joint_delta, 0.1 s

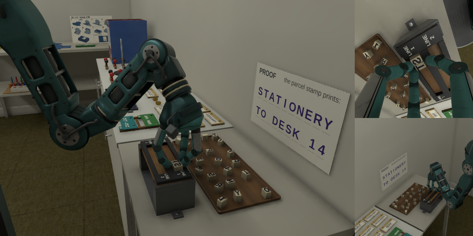R joints 17 11 127 -24 -105 -151, 405 -141 835, 1 4 -100, -51 86 3, 19, tips 0 -10 152, 29 17 154, -9 5 153. Torso joints 593. Base. Camera 236 -663 1173, 27 88 -39, 96 -29 0

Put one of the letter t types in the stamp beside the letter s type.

R500499499501503502499t500500500i500499500m500500500 B500500500
